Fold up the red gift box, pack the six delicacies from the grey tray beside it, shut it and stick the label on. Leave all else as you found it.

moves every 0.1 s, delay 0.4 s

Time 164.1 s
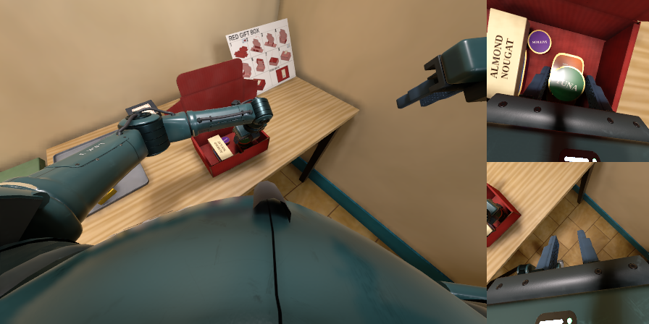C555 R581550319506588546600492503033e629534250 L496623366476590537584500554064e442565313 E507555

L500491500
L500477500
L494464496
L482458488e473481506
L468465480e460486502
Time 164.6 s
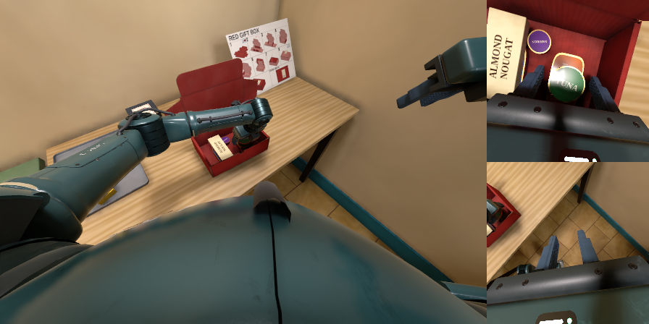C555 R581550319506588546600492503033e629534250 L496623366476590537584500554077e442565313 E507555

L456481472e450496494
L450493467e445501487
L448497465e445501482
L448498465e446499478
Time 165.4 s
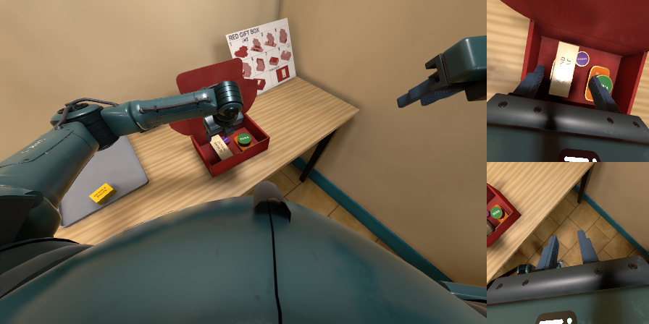C555 R581549319506588546600492503033e629534250 L473604351477590538585499553077e413559310 E507555

L448498466
L447499469498498499500
L444499473495494497500
L442500476493491494500
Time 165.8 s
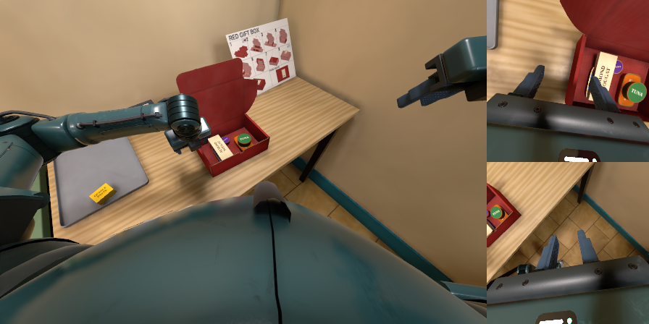C555 R581549319506588546600492503033e629534250 L451603336477590538584499554077e391556297 E507555

L442500479492489493500
L442500482491488492500
L442500482491488492500
L441499482491488492500
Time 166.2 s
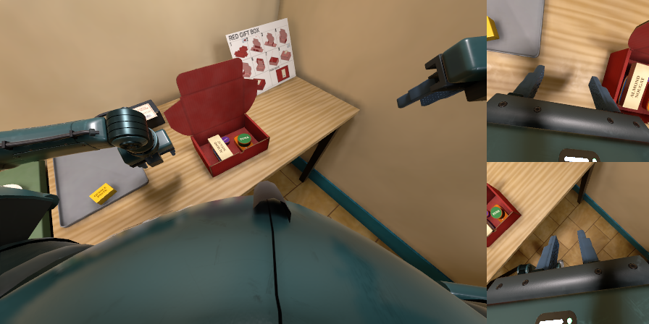C555 R581549319506588546600492503033e629534250 L427602323477591534582499557077e371547274 E507555

L441500482491488492500e500482460
L448500484492490493500
L461500488494492495500
L476500492496495497500
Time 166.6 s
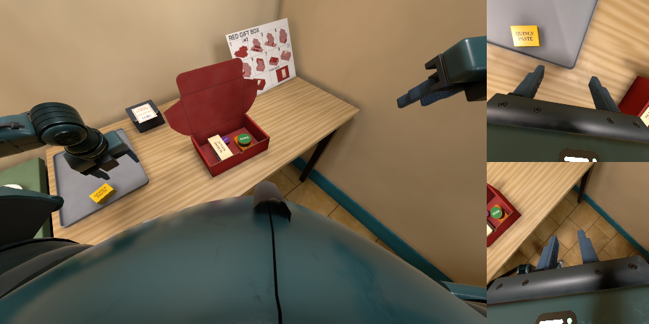C555 R581549319506588546600492503033e629534250 L402602314484597519571498570077e364532248 E507555

L490500496498498499500
hold
L500500500
hold
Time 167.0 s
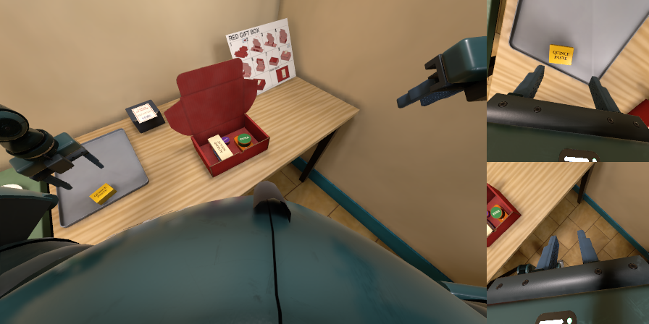C555 R581549319506588546600492503033e629534250 L381602307494600506559499580077e364526236 E507555

L500509501500499500509
L499526501
L498538500500499500500
L498542500
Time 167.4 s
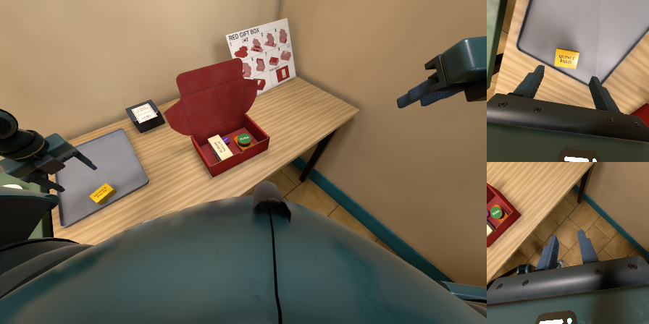C555 R581549319506588546600492503033e629534250 L378602306495600504558500582077e364525235 E507555

L499538500
L499532500
L500528500
L500526500
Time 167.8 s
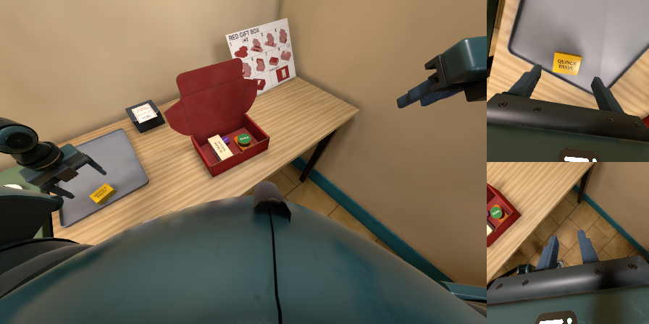C555 R581549319506588546600492503033e629534250 L378614307495600504557500582086e364527238 E507555

L500520500
L500509500
hold
hold
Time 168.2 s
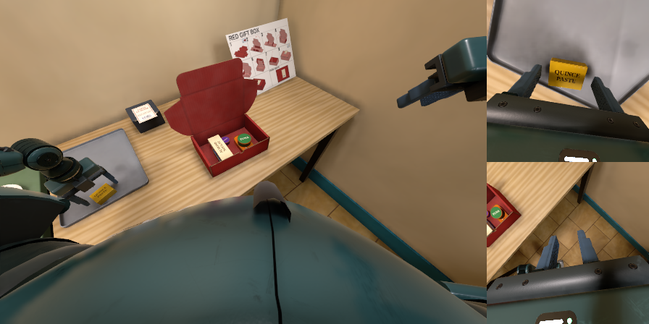C555 R581549319506588546600492503033e629534250 L377628307495600504557500582086e363530245 E507555

L500503500500500501464
hold
hold
hold
hold
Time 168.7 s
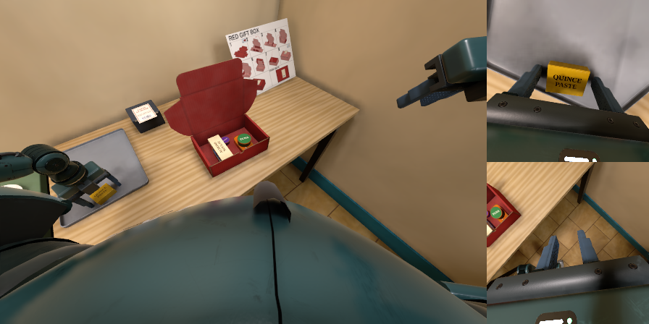C555 R581550319506588546600492503033e629534250 L377631307495600504556500583086e363532247 E507555

hold
L499500499
L499488499
L500471500
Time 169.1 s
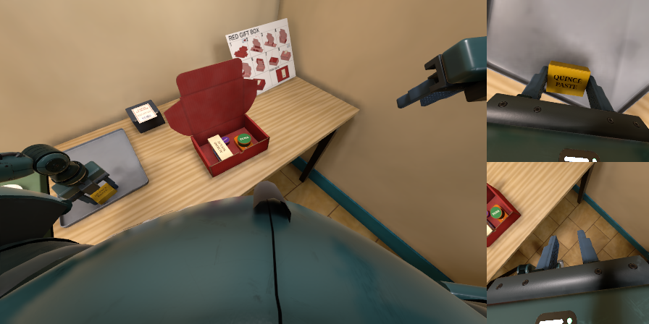C555 R581550319506588546600492503033e629534250 L377631307494600505556500583060e363532247 E507555

L502454502
L507446503e501491481
L520450506500503499500e501498490
L534460511500507499500
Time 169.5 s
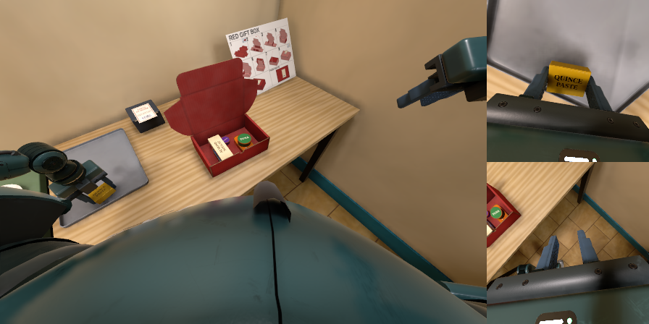C555 R581549319506588546600492503033e629534249 L377628307494600504556500583059e364531246 E507555

L547476515499511500500
L555489517499512500500
L557497517500512500500
L557500517500512500500
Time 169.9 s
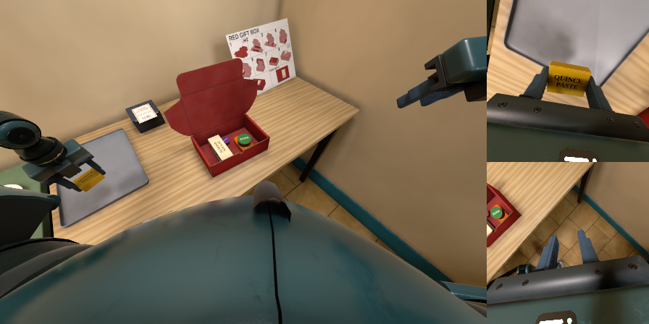C555 R581549319506588546600492503033e629534250 L383607309494600505559499581059e364527239 E507555

L557501518500512499500
L557500519500512499500
L555501522501510499500
L554502525501508499500e529521553
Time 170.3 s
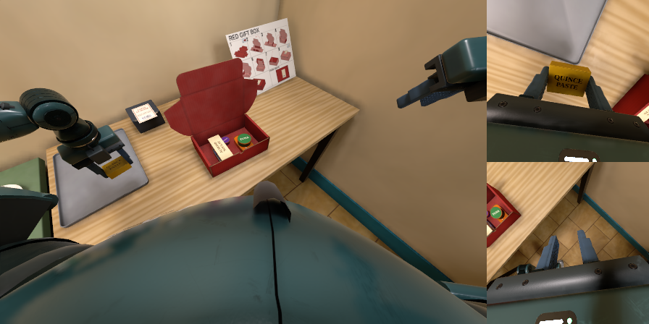C555 R581550319506588546600492503033e629534250 L406602315495600505573501569059e364534252 E507555

L552502528e534517552
L550502531e538514549
L549503533
L548504533
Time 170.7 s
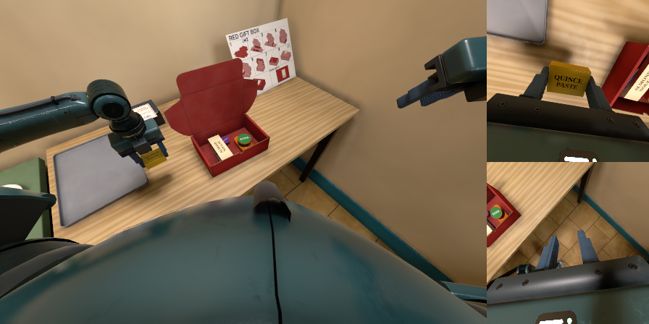C555 R581549319506588546600492503033e629534250 L431603325496600506583500556059e371545274 E507555

L548504534
L546503533
L537502527
L526502519
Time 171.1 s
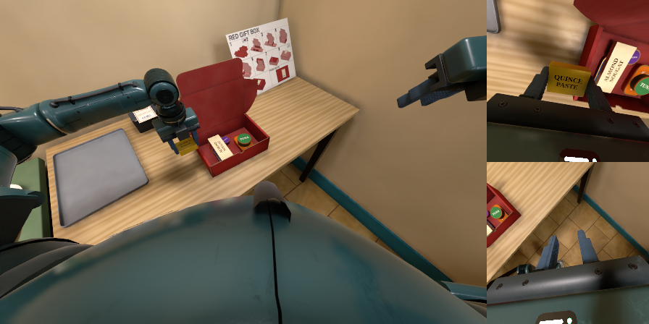C555 R581549319506588546600492503033e629534250 L452604338496600506584500554059e387552295 E507555

L513501511
hold
L499500500500500500500
hold
